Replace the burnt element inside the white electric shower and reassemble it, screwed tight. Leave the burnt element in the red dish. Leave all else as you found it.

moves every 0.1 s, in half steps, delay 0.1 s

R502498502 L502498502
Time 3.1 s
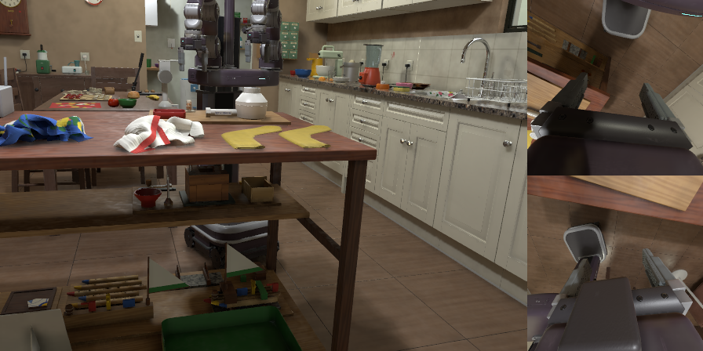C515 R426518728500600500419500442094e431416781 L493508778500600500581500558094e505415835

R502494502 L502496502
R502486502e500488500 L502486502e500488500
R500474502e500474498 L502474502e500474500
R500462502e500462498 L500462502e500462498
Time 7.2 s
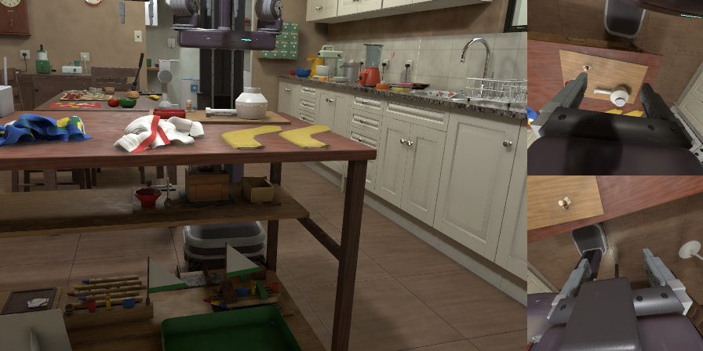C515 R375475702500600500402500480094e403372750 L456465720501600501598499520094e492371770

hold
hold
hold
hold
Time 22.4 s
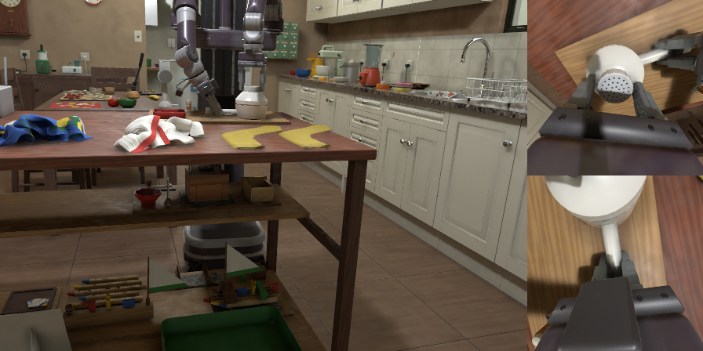C515 R462554654551586510520500402026e425451692 L489532660500600500405500532067e496427712

L500498502500588500500
L501498504500608500500
L501498504500612500500
L501498504500614500500
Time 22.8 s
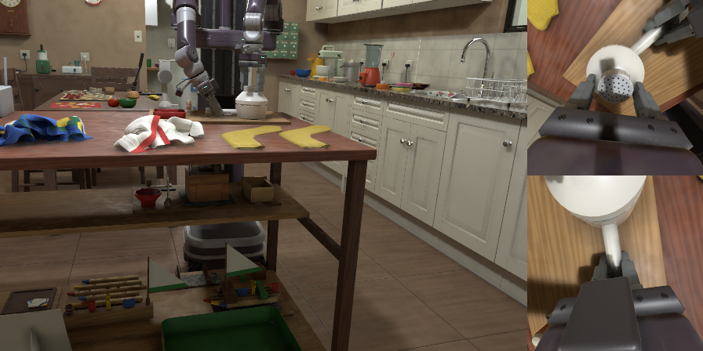C515 R462554654551586510520500402026e425451692 L489532660500600500433500574067e496427712

L500498502500614500500
L500498502500614500500
L500498502500612500500
L500498502500612500500
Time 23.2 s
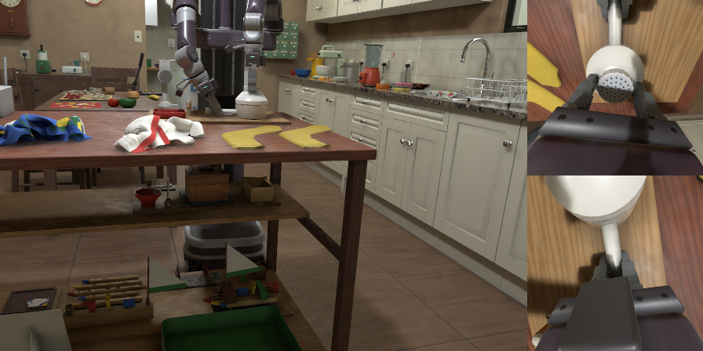C515 R462554654551586510520500402026e425451692 L489532660500600500510500600067e496427712

L500498502500612500500
L500498502500614500500
L500498502500614500500
L500498502500614500500
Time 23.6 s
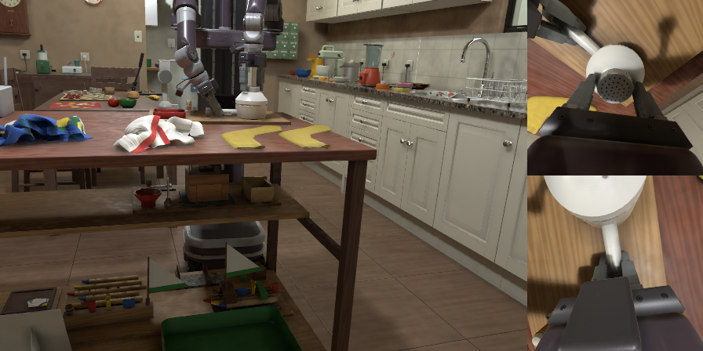C515 R462554654551586510520500402026e425451692 L489532660500600500579500561067e496427712

L501498504500612498500
L501498504500612498500
L500498502500614500500
L500498502502614500500
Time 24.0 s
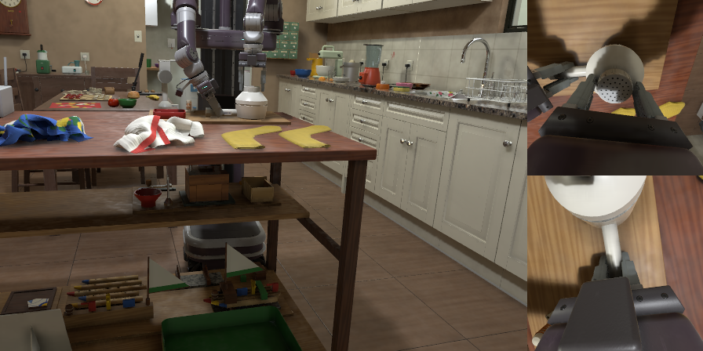C515 R462554654551586510520500402026e425451692 L489532661500600500599500484067e496427712

L500498502500606500500
L500498502500568500500
hold
L501498504500504498500
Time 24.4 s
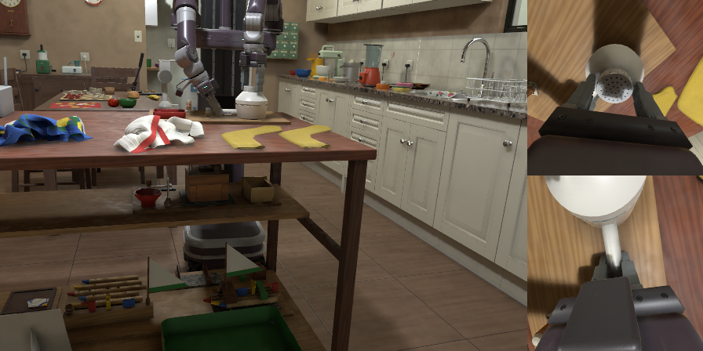C515 R462554654551586510520500402026e425451692 L489532660500600500565500424067e496428712

hold
hold
L500498502500500500460
L500498502500500500460
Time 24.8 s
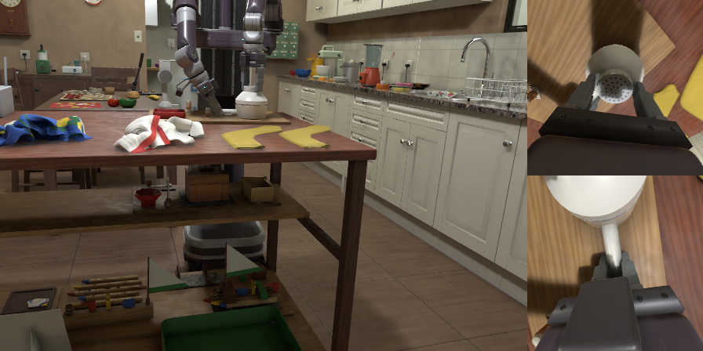C515 R462554654551586510520500402026e425451692 L489532661501600500564500423067e496428712

L500498502500500500460
L500498502500500500490
L500498502500492500490
L500498502498454500490
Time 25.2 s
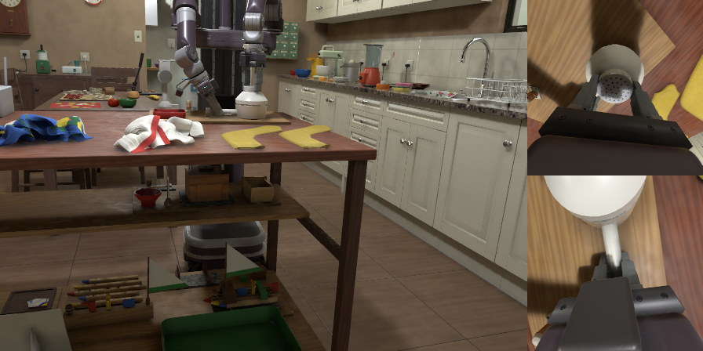C515 R462554654551585510520500402026e425451692 L489532660501600500564500423057e496428712

L500498502498414500500
L500498502498394502500
L500498502498390502500
L500498502498388500500
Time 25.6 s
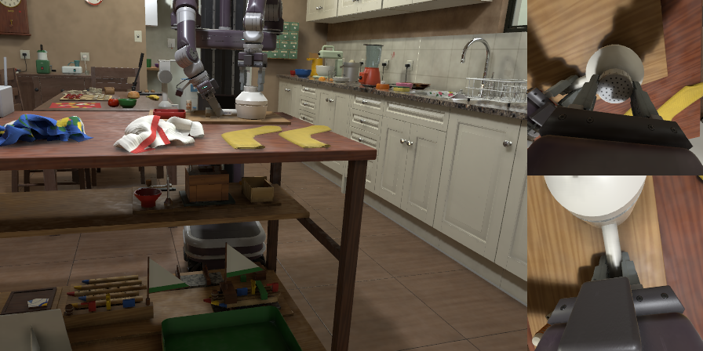C515 R462554654551586510520500402026e425451692 L489532661500600500596500474057e496428712

L500498502500388500500
L500498502500388502500
L500498502498388502500
L500498502498388500500
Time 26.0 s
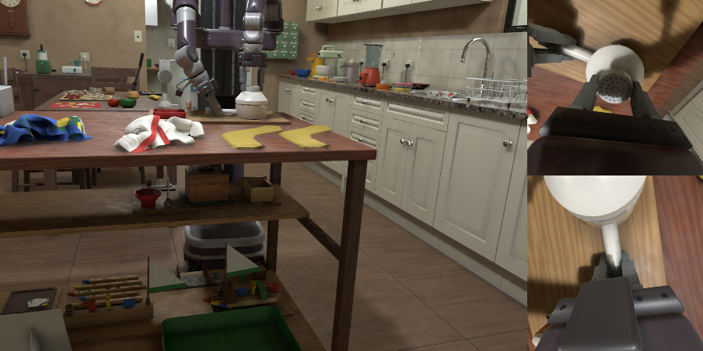C515 R462554654551586510520500402026e425451692 L489532661500600500585499552057e496428712

L500498502498390500500
L500498502498388500500
L500498502498388500500
L500498502498388500500
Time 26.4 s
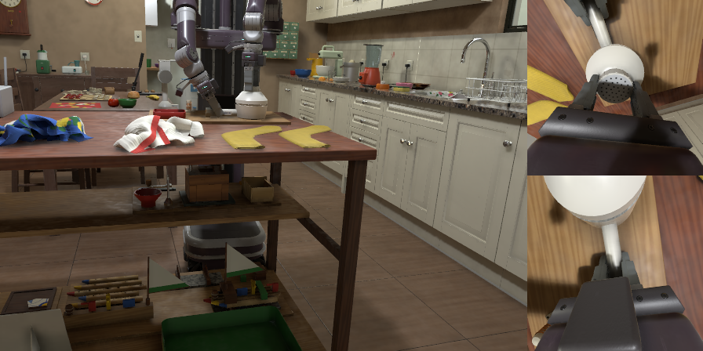C515 R462554654551586510520500402026e425451692 L489532661500600501522499598057e496428712

L500496502498388500500
L500496502498390500500
L500494502498390500500
L500492502498388500500
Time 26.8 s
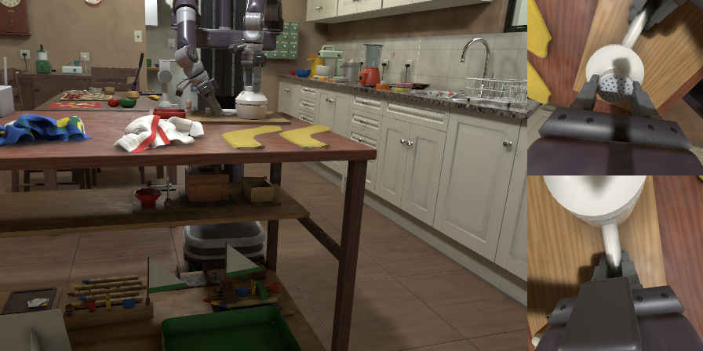C515 R462554654551586510520500402026e425451692 L489532661500600501444499583057e496428712

L500492502498396500500
L500494502498434500500
L501498504500474498500
hold
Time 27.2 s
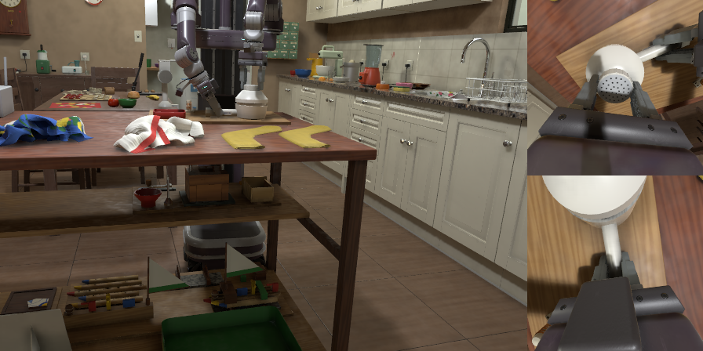C515 R462554654551586510520500402026e425451692 L489531660500600500407500538057e496427712

L500498502500500500500
hold
hold
R500498502500500500540
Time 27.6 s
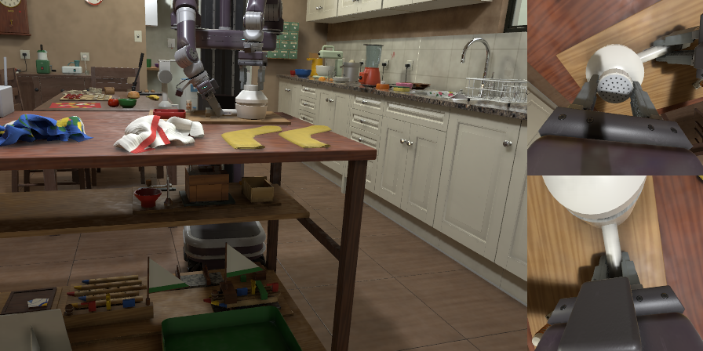C515 R462554654551585510520500402026e425451692 L489531660500600500407500537057e496427712

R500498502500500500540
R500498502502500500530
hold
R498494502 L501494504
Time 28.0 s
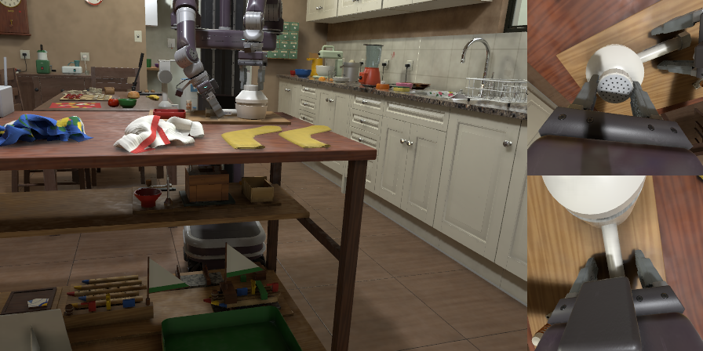C515 R462554654551585511520501402070e425451692 L489531660500600500407500537057e496427712

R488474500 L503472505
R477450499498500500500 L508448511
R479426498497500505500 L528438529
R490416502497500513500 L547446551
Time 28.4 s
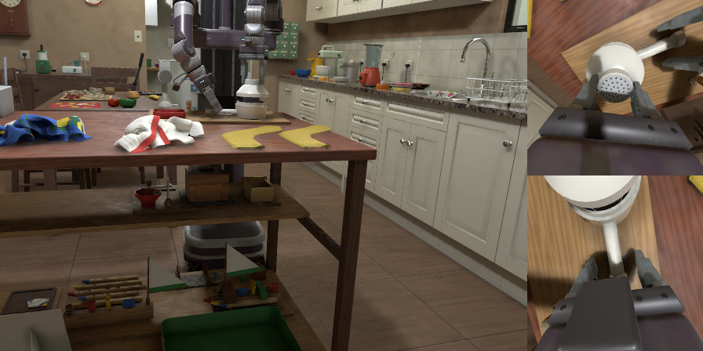C515 R459547653551586510520500402070e424446692 L491524661500600500407500537058e497422714

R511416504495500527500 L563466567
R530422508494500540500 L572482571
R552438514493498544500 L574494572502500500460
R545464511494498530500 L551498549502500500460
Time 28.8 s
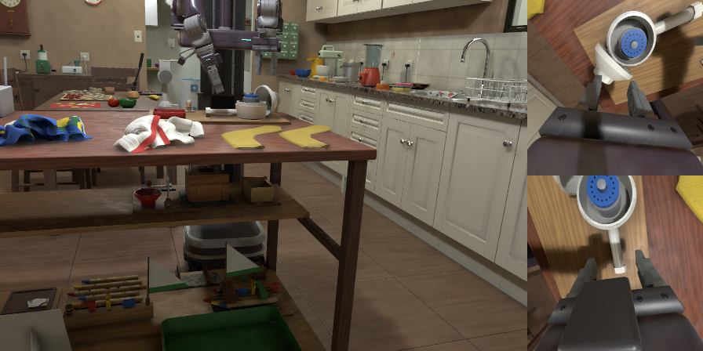C515 R462531654532595506520500402070e430428696 L504518674500600499407500537042e503409721

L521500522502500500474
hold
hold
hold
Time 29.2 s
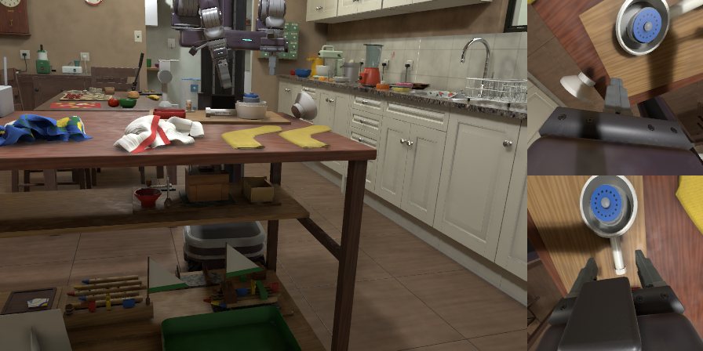C515 R466528654523597505520500402070e437423699 L508518679500600500407500537000e507406723

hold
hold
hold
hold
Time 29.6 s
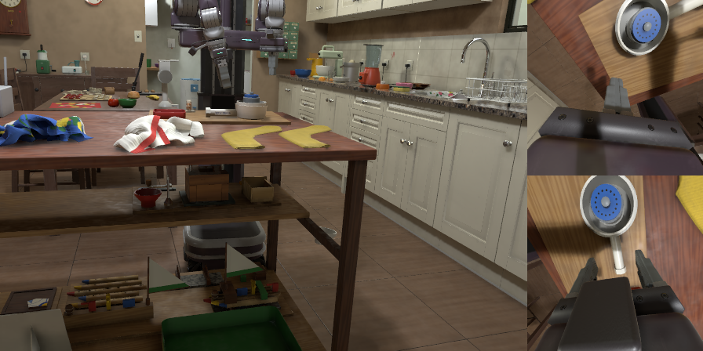C515 R466528655523597505520500402070e437423699 L508518679500600500407500537000e507406723

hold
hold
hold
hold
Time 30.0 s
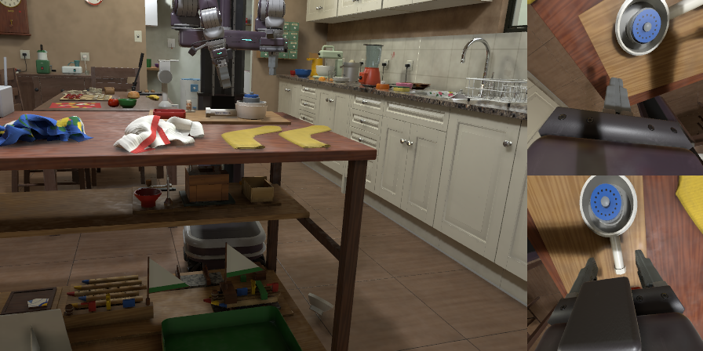C515 R466528654523597505520500402070e437423699 L508518679500600500407500537000e507406723

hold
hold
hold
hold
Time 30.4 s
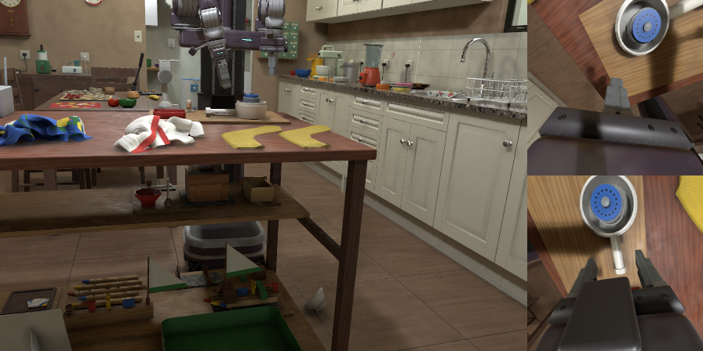C515 R466528655523597505520500402070e437423699 L508518679500600500407500537000e507406723

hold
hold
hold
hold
